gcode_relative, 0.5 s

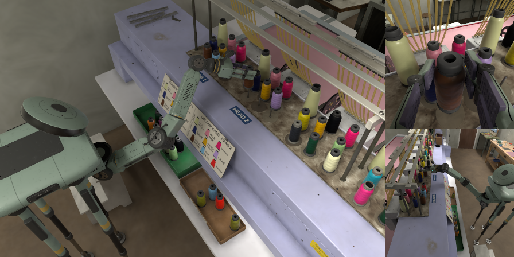R 956 -176 616, 85 -41 -32, -43 -90 0, 42. Base. Camera 184 -1057 1561, 31 59 -75, 85 -53 -7

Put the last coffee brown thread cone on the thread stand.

G91 G1 X0.1 Y0.0 Z-17.2 A0.0 B0.0 C0.0 S19.9
